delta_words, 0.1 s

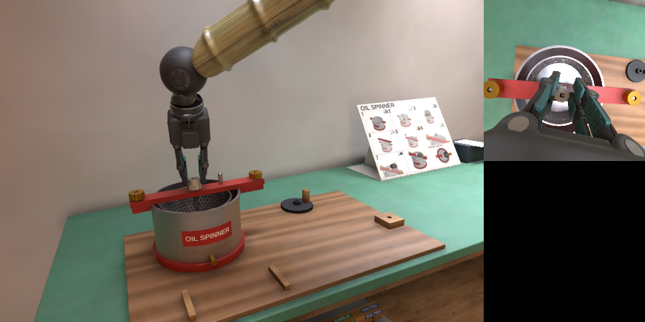R -119 212 671, -6 94 34, 98 0 18, 26. Camera 410, -1 28 96, 100 5 0

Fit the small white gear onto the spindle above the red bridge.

R down 5 near 1 tipaway 0 close 12
